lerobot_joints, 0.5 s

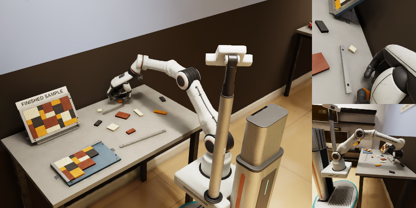R joints 4 39 65 20 69 -93, 790 86 877, 3 4 -100, 59 81 5, 18, tips 24 39 155, 25 94 156, 9 62 105, -14 57 93, -30 55 85. Torso joints 350. Base. Camera -754 1153 1982, 64 -57 -52, -66 -75 2
{"j1.pos": 4.0, "j2.pos": 38.9, "j3.pos": 64.8, "j4.pos": 20.5, "j5.pos": 69.5, "j6.pos": -93.0, "grip.pos": 13, "thumb_x.pos": 24.4, "thumb_y.pos": 39.0, "thumb_z.pos": 154.5, "index_x.pos": 24.5, "index_y.pos": 93.9, "index_z.pos": 156.1, "middle_x.pos": 8.9, "middle_y.pos": 61.7, "middle_z.pos": 105.5, "ring_x.pos": -13.8, "ring_y.pos": 56.6, "ring_z.pos": 93.4, "little_x.pos": -30.3, "little_y.pos": 55.4, "little_z.pos": 84.6, "t1.pos": 349.7, "forward.pos": 0.0, "left.pos": 0.0, "turn_left.pos": 0.0}

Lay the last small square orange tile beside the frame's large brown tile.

{"j1.pos": 5.5, "j2.pos": 43.2, "j3.pos": 58.4, "j4.pos": 18.5, "j5.pos": 73.9, "j6.pos": -95.8, "grip.pos": 13, "thumb_x.pos": 24.5, "thumb_y.pos": 38.9, "thumb_z.pos": 154.5, "index_x.pos": 24.7, "index_y.pos": 93.7, "index_z.pos": 156.2, "middle_x.pos": 8.8, "middle_y.pos": 61.8, "middle_z.pos": 105.1, "ring_x.pos": -13.9, "ring_y.pos": 56.6, "ring_z.pos": 93.4, "little_x.pos": -30.0, "little_y.pos": 55.4, "little_z.pos": 84.7, "t1.pos": 349.7, "forward.pos": 0.0, "left.pos": 0.0, "turn_left.pos": 0.0}
